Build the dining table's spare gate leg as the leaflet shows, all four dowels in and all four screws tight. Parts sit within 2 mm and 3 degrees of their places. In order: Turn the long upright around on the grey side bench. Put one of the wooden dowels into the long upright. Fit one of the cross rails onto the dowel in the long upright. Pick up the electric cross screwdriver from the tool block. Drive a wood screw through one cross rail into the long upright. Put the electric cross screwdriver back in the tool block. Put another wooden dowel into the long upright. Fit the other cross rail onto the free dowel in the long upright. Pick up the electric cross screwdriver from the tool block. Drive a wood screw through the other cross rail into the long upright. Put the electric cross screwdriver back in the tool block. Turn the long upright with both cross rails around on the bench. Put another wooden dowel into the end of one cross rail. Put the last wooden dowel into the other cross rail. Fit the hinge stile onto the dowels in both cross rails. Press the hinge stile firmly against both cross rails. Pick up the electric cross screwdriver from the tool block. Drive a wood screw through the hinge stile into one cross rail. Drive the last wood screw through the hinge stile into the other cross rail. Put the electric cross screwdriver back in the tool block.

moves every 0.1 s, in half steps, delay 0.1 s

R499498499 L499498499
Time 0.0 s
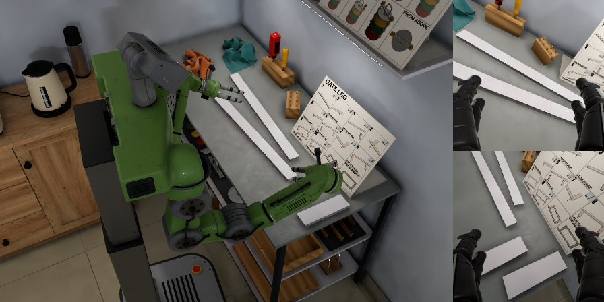C547 R574816521505569573599486507126t518426647i518574647m482574647r482426647e502799454 L496816629566562542569470434126t518574647i518426647m482426647r482574647e438819540

R499494499 L499494499
R499482499e500484500 L499482499e500484500
R499466499e500468500 L499466499e500468500
R499452499e501456501 L499452499e501456501
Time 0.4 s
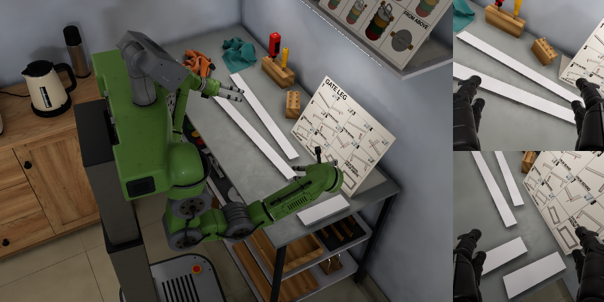C547 R574814521505569573599486507126t518426647i518574647m482574647r482426647e502798454 L497814629566562542569470434126t518574647i518426647m482426647r482574647e438818540

R497446497e503454500 L497446497e501454504
R497448497e501452501 L497448497e500454503
R499454499e500454500 L497452500e500454500
R499454499e500454500 L499454499e500454500
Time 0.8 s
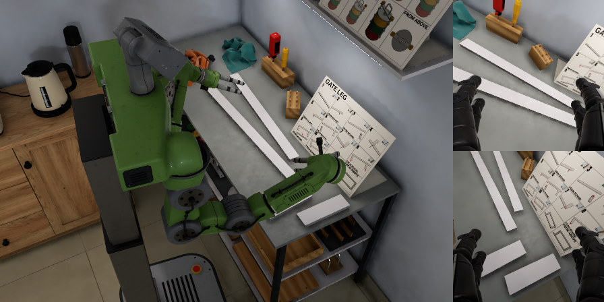C547 R574802521505569572599486507126t518426647i518574647m482574647r482426647e502786454 L496802629566562542569470434126t518574647i518426647m482426647r482574647e438806541

R499452499e500454500 L499454499e500454500
R499454499e500454500 L499454499e500456500
R499460499e500458500 L499458499e499456499
R497472500e497466500 L499472499e497464494
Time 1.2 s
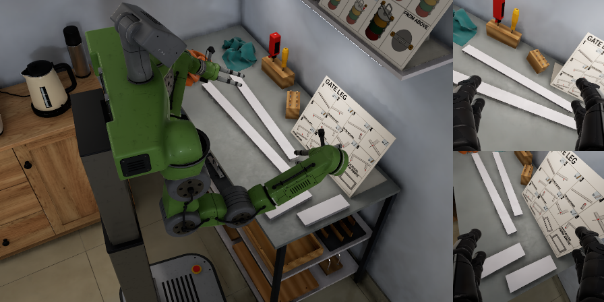C547 R574793521505569572599486507126t518426647i518574647m482574647r482426647e502776454 L497793629566562542569470434126t518574647i518426647m482426647r482574647e438797541

hold
hold
hold
hold
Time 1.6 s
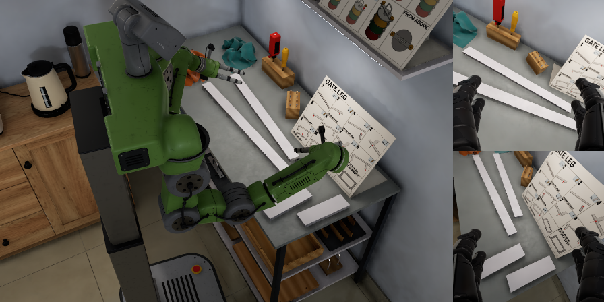C547 R574792521505569572599486507126t518426647i518574647m482574647r482426647e502774454 L497792629566562542569470434126t518574647i518426647m482426647r482574647e438794540

hold
R500508467499508501500t500504500i500496500m500496500r500504500 L503510503504510510500t500496500i500504500m500504500r500496500
R502520435496518504500t500509500i500491500m500491500r500509500 L508526506508520520500t500490500i500510500m500510500r500490500
R505532405493526507500t500512500i500489500m500489500r500511500 L515540508513532529500t500488500i500512500m500512500r500488500
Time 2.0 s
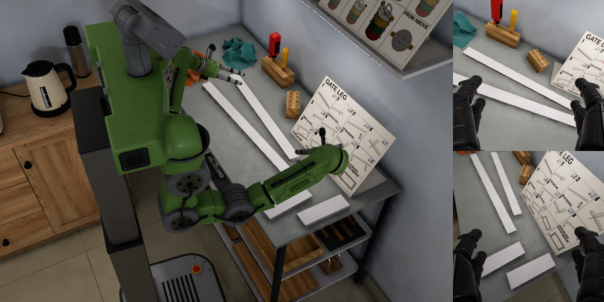C547 R575794515508570571599487501123t518431647i518569647m482569647r482431647e499775452 L498794630565566539566477429123t518569647i518431647m482431647r482569647e439794543

R507538387490532510500t500510500i500489500m500489500r500511500 L519550509516540537500t500490500i500511500m500511500r500489500
R509544374491536511500t500507500i500496500m500496500r500504500 L524554511516546540500t500493500i500511500m500511500r500489500
R507546370490536512500i500496500m500496500r500504500 L525556509516548540500t500495500i500511500m500511500r500489500
R509546369488536511500t500507502i500480501m500480501r500520501 L524556508517550539500t500495500i500511500m500511500r500489500
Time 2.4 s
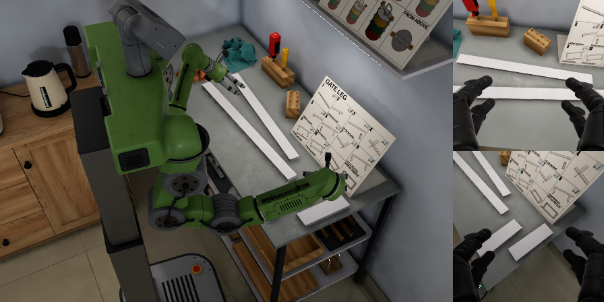C547 R577801493518574565598493481103t518441647i518560647m482560647r482440647e493777447 L502805631557577529547499412099t518559647i518443647m482443647r482557647e442794549

R509544369488538511500t500496500i500499500m500499500r500501500 L524556505516552537500t500494500i500504500m500504500r500496500
R509546369488538511500t500500499i500499500m500499500r500501500 L523554504512552536500t500493500i500504500m500504500r500496500
R509546369488538511500t500498499i500508499m500508499r500491499e492514483 L521554502510552534500t500492500i500504500m500504500r500496500e518494522
R509546372488538511500t500501499i500504499m500504499r500496499 L520554501509554533500t500498500i500510500m500510500r500490500
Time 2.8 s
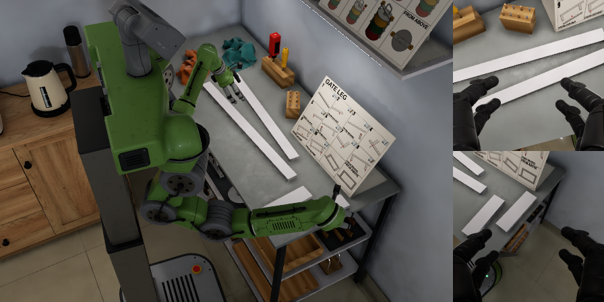C547 R579811466527580553590498456097t518442647i518554648m482554648r482446648e488779442 L507817633543588518509516402084t518551647i518451647m482451647r482549647e447793557

R508542377487536509500 L521552499509556533500t500479498i500537493m500537493r500463493
R508536397488530508500 L521552499507556531500t500499500i500500499m500500499r500500499
R506526421493522507500 L520554498506556530500t500501499i500491500m500491500r500509500
R503514453496514504500 L519552496502558528500t500508500
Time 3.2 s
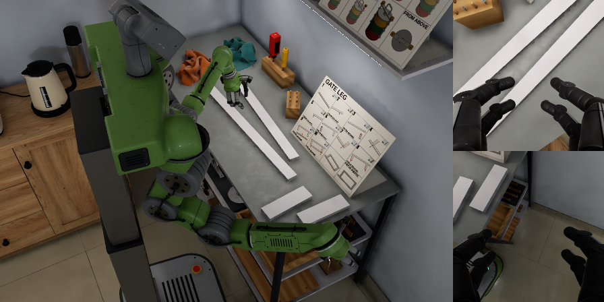C547 R582820440533586539576501435100t518442646i518558647m482558647r482442647e489781438 L511831632525597508460518410064t518543647i518463646m482463646r482537646e455791565

L517550495500558527500
R497500497 L514550495502556526500
L513548493501554524500
L512540495499546520500
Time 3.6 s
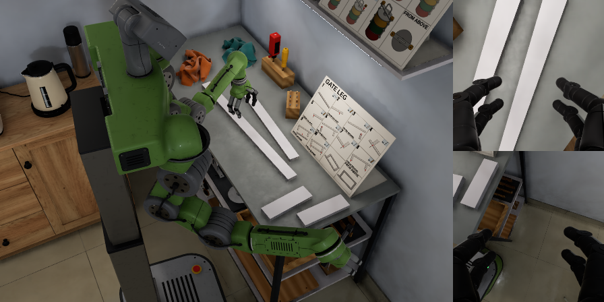C547 R582821438533587537575500433100t518442646i518558647m482558647r482442647e489781438 L514842631507600501425506435075t518546646i518455646m482455646r482545646e463789570

L509528495500536514500
L504514496500520508500
L500504497
hold
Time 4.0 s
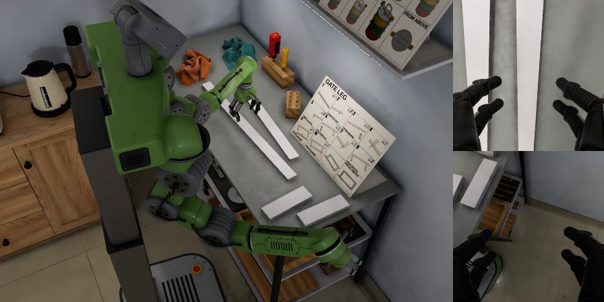C547 R582821438533587537575500433100t518442646i518558647m482558647r482442647e489781438 L516846631500600499414499448075t518546646i518455646m482455646r482545646e466788572

hold
hold
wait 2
L499496499
hold
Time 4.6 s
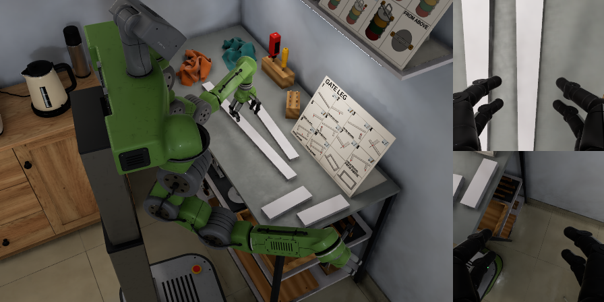C547 R582821438533587537575500433100t518442646i518558647m482558647r482442647e489781438 L516846631500600500415500448075t518546646i518455646m482455646r482545646e466789572

hold
hold
L499520499t500495500i500505500m500505500r500495500
L500542500
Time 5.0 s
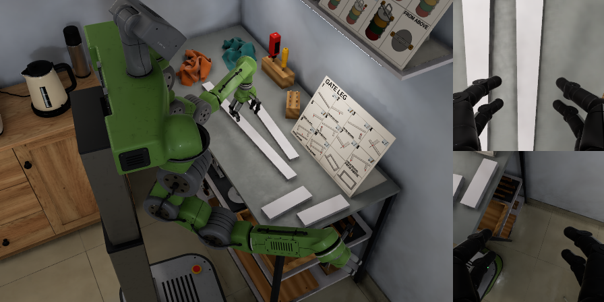C547 R582821438533587537575500433100t518442646i518558647m482558647r482442647e489781438 L516846631500600500415500448075t518546646i518455646m482455646r482545646e466789572

L500558500t500499500i500502500m500502500r500498500
L500562500503502500500t500486498i500520497m500520497r500480497
L499556499t500498500i500502500m500502500r500498500
L499544499t500486498i500519497m500519497r500481497
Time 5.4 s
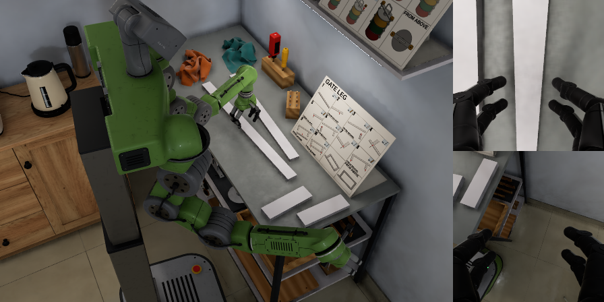C547 R582821438533587537575500433100t518442646i518558647m482558647r482442647e489781438 L516860631499600500414499449050t518534646i518468645m482468645r482532645e466791572

L499530499t500506501i500492501m500492501r500508501
Re501498499 L499522499e500510500
L497516497t500508501i500488502m500488502r500512502
L499510499i500495501m500495501r500505501
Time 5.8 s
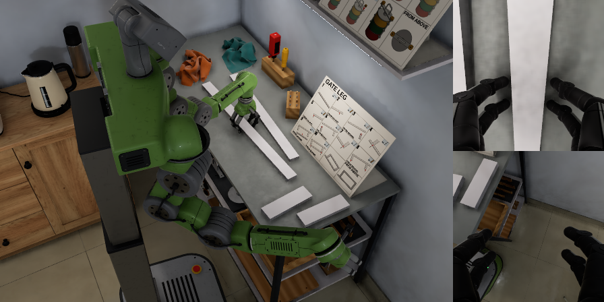C547 R582821438533587537575500433100t518442646i518558647m482558647r482442647e489781438 L516865631500600501414500449060t518539647i518463646m482462646r482538646e467792572

Li500496501m500497501
Lr500503500
Li500496500m500497500
hold
Li500495501r500503501
L499504499r500503501
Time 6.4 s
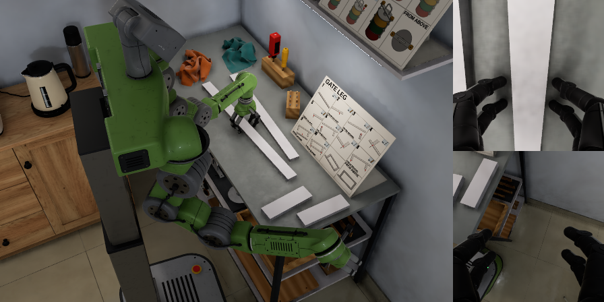C547 R582821438533587537575500433100t518442646i518558647m482558647r482442647e489781438 L516865631500600501414501449063t518540646i518461646m482461646r482539646e467792572

L499500499t500497500i500501501m500502500r500499501
Lt500492500i500508500m500510500r500492500
Lt500488500i500512500m500512500r500488500
L496500498t500488500i500512500m500512500r500488500
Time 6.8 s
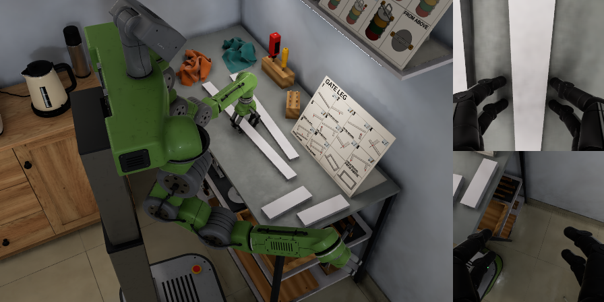C547 R582821438533587537575500433100t518442646i518558647m482558647r482442647e489781438 L516865631500600501414500449051t518533647i518465647m482467647r482534647e467792572

Lt500495500i500510500m500505500r500494500
Lt500502500i500505500m500501500r500495500
Lt500489497i500515496m500515496r500485496
Lt500468487i500542480m500543480r500458480
Lt500454473i500560457m500560457r500441456
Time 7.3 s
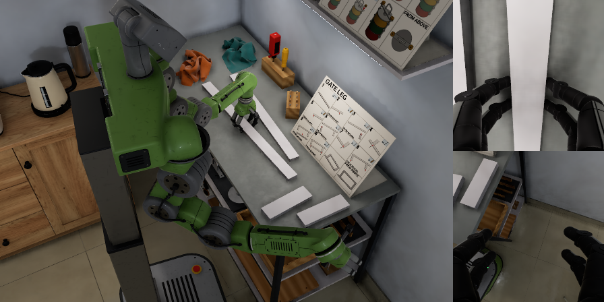C547 R582821438533587537575500433100t518442646i518558647m482558647r482442647e489781438 L516865631500600501414500449040t518527646i518471646m482472646r482527646e467792572

L499500499t500451468i500563449m500563449r500438449
hold
Lt500453469r500440451
Lt500454470m500563449r500440452
hold
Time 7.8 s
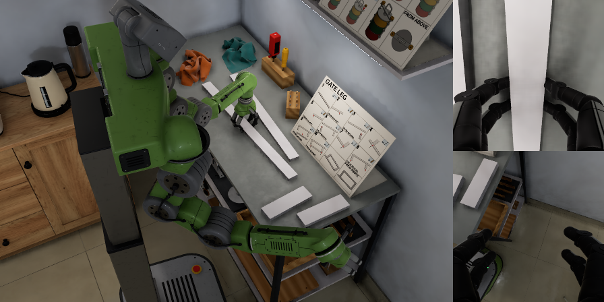C547 R582821438533587537575500433100t518442646i518558647m482558647r482442647e489781438 L516865631500600501414500449038t519525645i518471646m482472646r482526645e466792572

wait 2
L499486499
L499470499
L500452500
L499442499
L499436499
